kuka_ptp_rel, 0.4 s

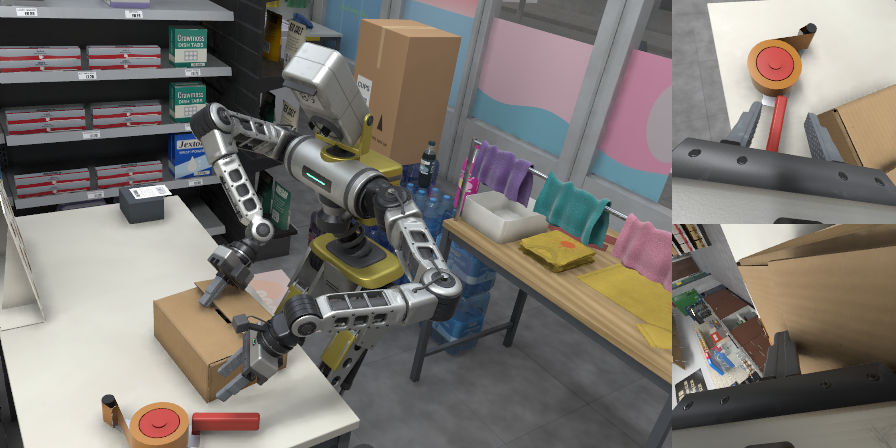R joints 116 -8 -130 111 -141 64 52, 461 71 120, 80 20 -57, -59 4 -81, 0. L joints 69 67 -70 89 -89 52 165, 566 333 131, 54 -35 -77, -54 -84 0, 56. Torso joints 359. Base. Camera 1046 1094 956, -61 -65 -46, -77 63 12

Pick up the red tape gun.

R: PTP_REL {A1 -0.02, A2 0.00, A3 -0.01, A4 -0.07, A5 0.02, A6 -0.06, A7 -0.05}
L: PTP_REL {A1 -1.62, A2 -1.14, A3 -0.55, A4 -1.00, A5 -1.21, A6 -2.14, A7 0.46}
L: GRIP(52.9)
